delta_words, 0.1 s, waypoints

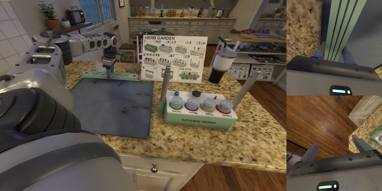R 466 98 -79, 0 100 0, -69 0 72, 110. L -207 354 626, -18 98 3, -12 1 -99, 52. Base. Head 46 40. Camera 438, 0 64 77, 100 0 0

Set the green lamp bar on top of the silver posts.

R right 0 L right 40 up 29 near 22 tipaway 0 close 12 B500500500 E499499
